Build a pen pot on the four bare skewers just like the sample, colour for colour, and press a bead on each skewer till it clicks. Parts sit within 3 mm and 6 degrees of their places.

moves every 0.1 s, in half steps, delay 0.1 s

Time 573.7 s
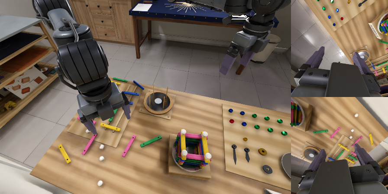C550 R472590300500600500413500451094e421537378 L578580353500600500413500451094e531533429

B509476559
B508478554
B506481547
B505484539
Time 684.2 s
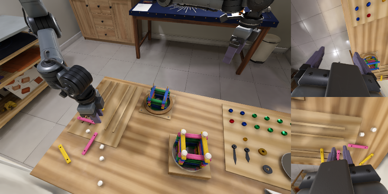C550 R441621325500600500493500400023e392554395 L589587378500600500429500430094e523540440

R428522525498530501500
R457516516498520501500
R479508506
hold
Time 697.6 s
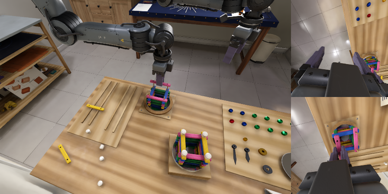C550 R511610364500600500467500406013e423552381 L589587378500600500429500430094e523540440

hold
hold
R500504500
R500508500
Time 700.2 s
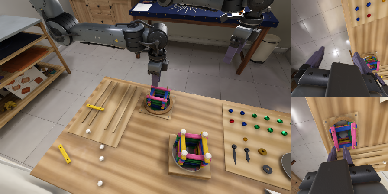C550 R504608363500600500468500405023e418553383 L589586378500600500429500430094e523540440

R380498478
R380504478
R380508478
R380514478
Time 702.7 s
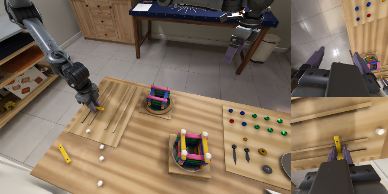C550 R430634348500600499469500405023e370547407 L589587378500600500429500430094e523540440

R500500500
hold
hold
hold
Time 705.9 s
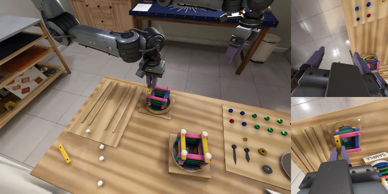C550 R501610359500600500595500468013e419553382 L589587378500600500429500430094e523540440

R500504500
R500508500
R500514500
R501520502
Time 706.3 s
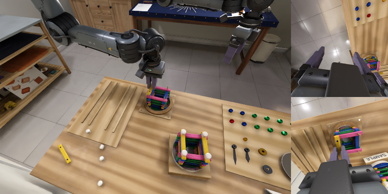C550 R501611359500600500595500468013e419553382 L589587378500600500429500430094e523540440

R500524500
R499524498
R500514500
hold
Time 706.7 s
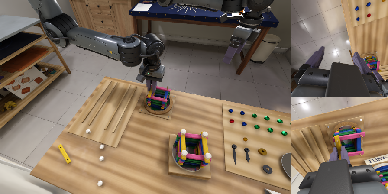C550 R501616359500600500595500468013e418553379 L589587378500600500429500430094e523540440

hold
hold
R500500500500500500510
hold
hold
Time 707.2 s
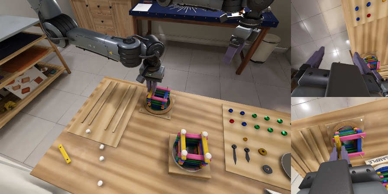C550 R501616359500600500595500468013e418553378 L589587378500600500429500430094e523540440

hold
R500488500
R500470500
R485462491500510500500
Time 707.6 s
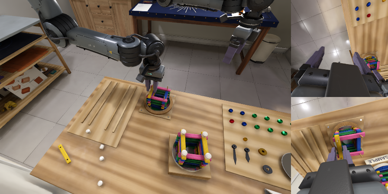C550 R501614359500600500595500468023e418553379 L589587378500600500429500430094e523540440

R460466473500526500500
R432476454501540502500
R416486441501552502500
R409494437498558501500
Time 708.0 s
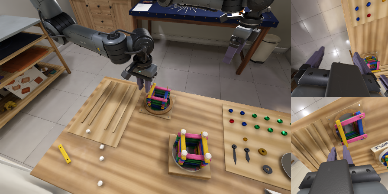C550 R490608352500600501585500447023e414554387 L589587378500600500429500430094e523540440

R405498436498560501500
R404500434500560500500
R406504434500560500500
R408506435499560502500
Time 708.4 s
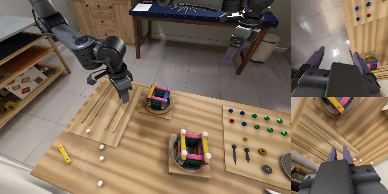C550 R469607337501600500552500414023e404554393 L589587378500600500429500430094e523540440

R408508435499560502500
R406512434500560500500
R407516436500560500500
R408518435498558501500
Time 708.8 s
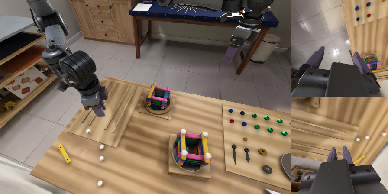C550 R448610323500600501507501400023e400554396 L589587378500600500429500430094e523540440

R408522435498558501500
R407528436499558502500
R408532435501558502500
R411542437500556500500
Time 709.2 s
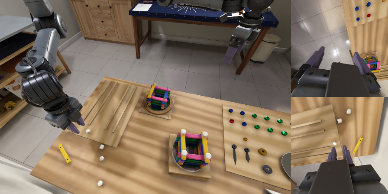C550 R427615308500600500462500407023e399555394 L589587378500600500429500430094e523540440

R418554441498554501500
R432556454498544501500
R457548470498526501500
R479534485498514501500
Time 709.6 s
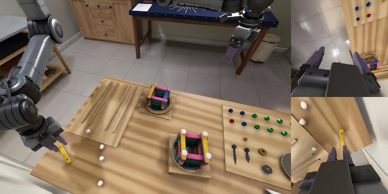C550 R411627297500600500431501427023e398555385 L588587378500600500429500430094e523540440

hold
hold
R500500500
hold
R500510500
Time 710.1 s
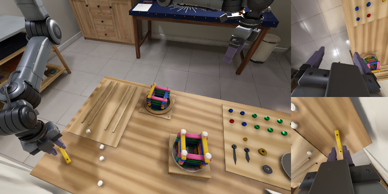C550 R409629296500600500429500430023e397555383 L589587378500600500429500430094e523540440

R502524499
R502534499
R500536500
R500528500
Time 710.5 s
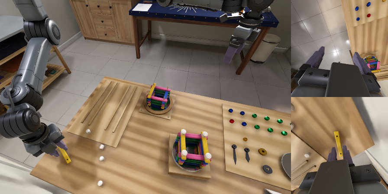C550 R409634296500600500429500430023e396555382 L589587378500600500429500430094e523540440

R500512500
R500502500
R500500500501500502487
hold
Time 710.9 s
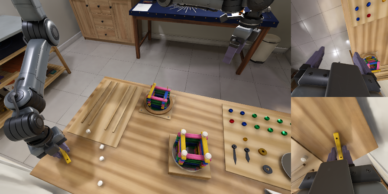C550 R409638296500600500429500430023e396555381 L589587378500600500429500430094e523540440

hold
hold
hold
hold
R512486507500492500497
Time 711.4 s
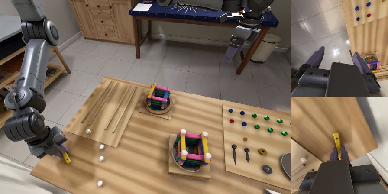C550 R409638296499600500429499430013e396555380 L589587378500600500429500430094e523540440

R531468517500482500497
R555450529500470500497
R577438540500460500497
R589438547502452499497
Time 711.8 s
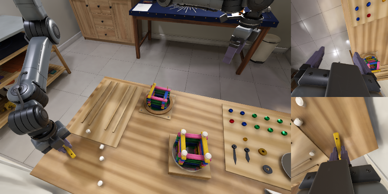C550 R416631299499600499439499421013e396555385 L589587378500600500429500430094e523540440

R596444549502448499506
R598452551502446499500
R601458552502446499500
R603464552499446498500
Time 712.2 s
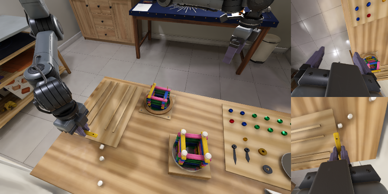C550 R437619310499600500474500404013e397555390 L589587378500600500429500430094e523540440

R603468552499444498500
R601472552502444499500
R603476554502444499500
R605480553502444499500
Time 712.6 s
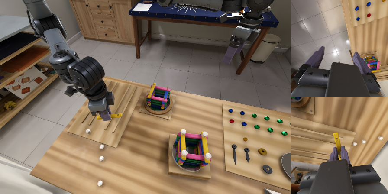C550 R459611322500600500516500401013e401555389 L589587378500600500429500430094e523540440

R603484554500444500500
R603488554500444500500
R601490554502444499500
R604492555502444499500
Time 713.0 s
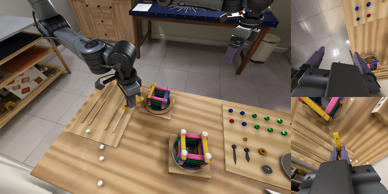C550 R482607334499600499557500418013e410554384 L589587378500600500429500430094e523540440

R605496555501446498500
R603504552501446498500
R594510550500448500500
R570514537500462500500
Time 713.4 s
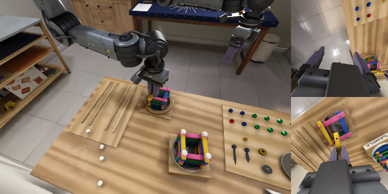C550 R506607346500600500586500449013e425551378 L589587378500600500429500430094e523540440

R543516524501476498500
R519512509501488498500
hold
R500500500
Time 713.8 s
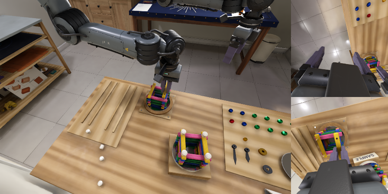C550 R516610352500600500595500468013e433547373 L589587378500600500429500430094e523540440

hold
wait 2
R500504500
R500508500
R500514500
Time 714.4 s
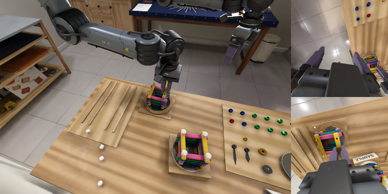C550 R516610352500600500595500468013e433547373 L589587378500600500429500430094e523540440

R500520500
R500524500
R499522498
R499514498
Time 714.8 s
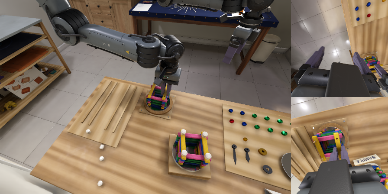C550 R516614352500600500595500468013e433547371 L589587378500600500429500430094e523540440

R500504500
hold
hold
R500500500500500500515
hold
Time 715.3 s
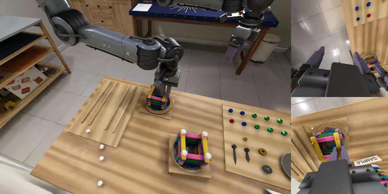C550 R516616352500600500595500468013e432547370 L589587378500600500429500430094e523540440

hold
hold
hold
hold
R500496500
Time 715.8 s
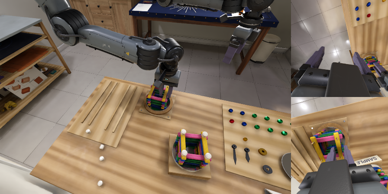C550 R516616352500600500595500468028e432547370 L589587378500600500429500430094e523540440

R500482500
R498464499500502500500
R483448482500510500500
R461442463500518500500
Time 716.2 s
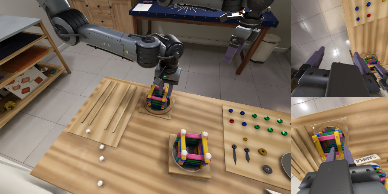C550 R516612352500600500595500468028e432547372 L589587378500600500429500430094e523540440

R437452442501526502500
R420466426499534502500
R415478419498538501500
R412488418500538500500
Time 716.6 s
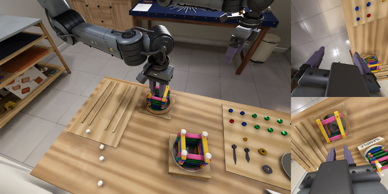C550 R504601340500600500587500450028e427550378 L589587378500600500429500430094e523540440

R412498418501538502500
R415506419501538502500
R414512417498538501500
R415520419498538501500
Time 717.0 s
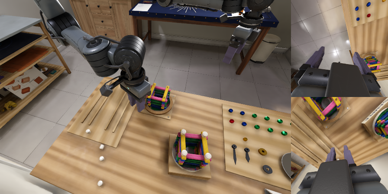C550 R484600321500600501568500427028e420552379 L589587378500600500429500430094e523540440

R417528421501538502500
R420538424500536500500
R422548425498534501500
R426562433498532501500
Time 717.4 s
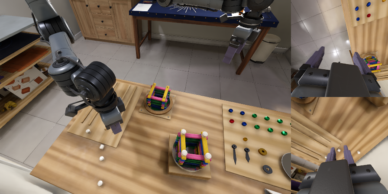C550 R466607304500600501544500410028e414553374 L589586378500600500429500430094e523540440

R439576442498528501500
R453582455500522500500
R470568473500512500500
R488548487498506501500
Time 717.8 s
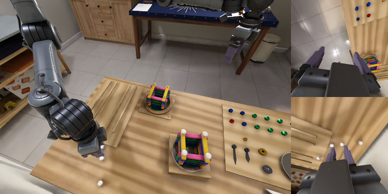C550 R452623291500600501524501403028e406552364 L588587378500600500429500430094e523540440

R497526497
hold
hold
hold
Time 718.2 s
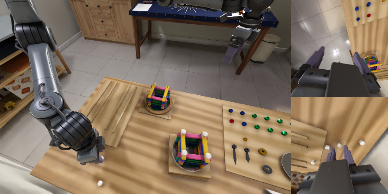C550 R450629289499600500521500402028e404551361 L589587378500600500429500430094e523540440

hold
hold
R500516500
R502532499
R500538500
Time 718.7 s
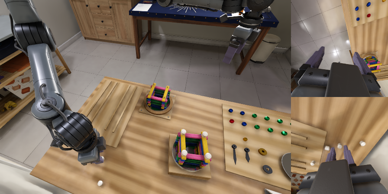C550 R450632289499600500521500402028e404551361 L589587378500600500429500430094e523540440

R500534500
R500520500
hold
hold
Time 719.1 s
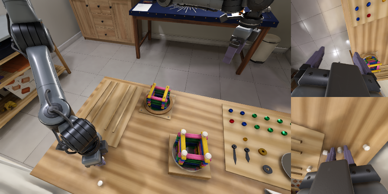C550 R450638289499600500521500402028e404550358 L589587378500600500429500430094e523540440

R500500500499500498472
hold
hold
hold
hold
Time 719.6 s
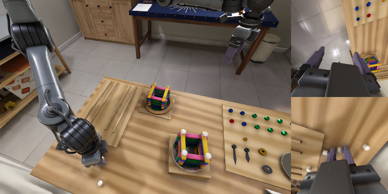C550 R450638289500600500521500402021e404550358 L589587378500600500429500430094e523540440

hold
hold
hold
R507482511
R519462524
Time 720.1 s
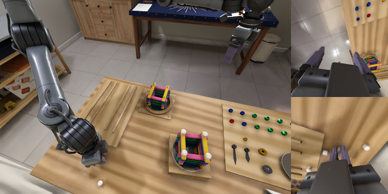C550 R450637289500600500521500402014e404550358 L589587378500600500429500430094e523540440

R540446551
R560436577
R570436593
R575442598502500501500
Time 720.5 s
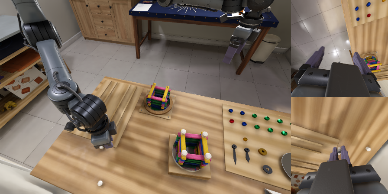C550 R461624302501600499521499402014e405553369 L589587378500600500429500430094e523540440

R577450598
R578456599
R579460603
R579468605
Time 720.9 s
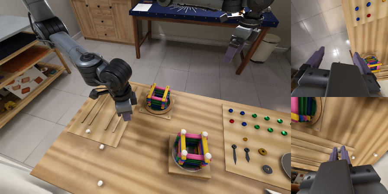C550 R478613324500600500521500402014e408554379 L589587378500600500429500430094e523540440

R581478603
R577486598
R559496575
R538504550
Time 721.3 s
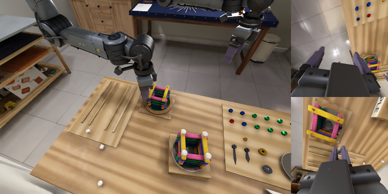C550 R495609347500600500521500402014e412554382 L589586378500600500429500430094e523540440

R517506525
R504502507
hold
hold
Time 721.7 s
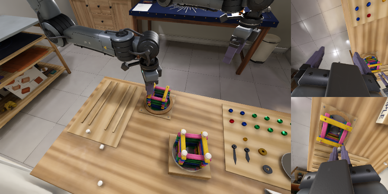C550 R498610351500600500521500402014e414554382 L589587378500600500429500430094e523540440

hold
R500504500
R500508500
R501510498
R501510498
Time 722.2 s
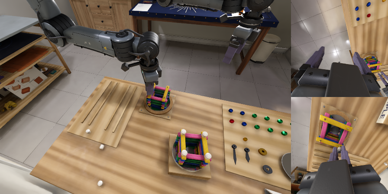C550 R498610351500600500521500402014e414554382 L589587378500600500429500430094e523540440

R500506500
hold
hold
hold
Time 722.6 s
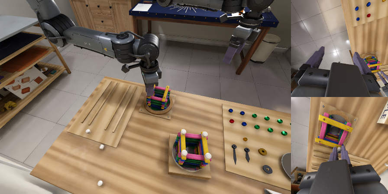C550 R498612351500600500521500402014e414553382 L589587378500600500429500430094e523540440

R500504500
R500508500
R500510500
R500510500
R500512500
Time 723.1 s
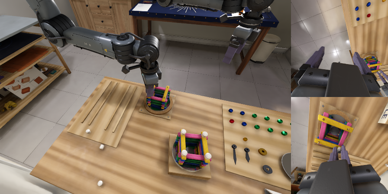C550 R498613351500600500521500402014e414553381 L589587378500600500429500430094e523540440

R500516500
R500520500
R500498500
hold
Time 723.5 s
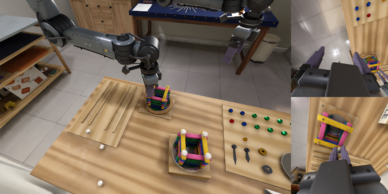C550 R498614351500600500521500402014e414553381 L588587378500600500429500430094e523540440

hold
hold
hold
hold
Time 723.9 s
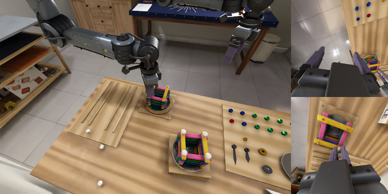C550 R498613351500600500521500402014e414554381 L589587378500600500429500430094e523540440

R502498499500500500514
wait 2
R501500502
hold
R500500500
R495494497
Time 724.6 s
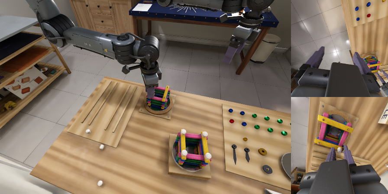C550 R498613351500600500521500402028e414553381 L589586378500600500429500430094e523540440

R486484493500502500500
R460490482500506500500
R424508464500510500500
R398522450500514500500
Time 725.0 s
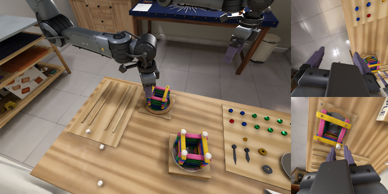C550 R494611349500600500519500402028e411554383 L589586378500600500429500430094e523540440

R389528447500516500500
R388532445500516500500
R388534445500516500500
R388534445498516501500
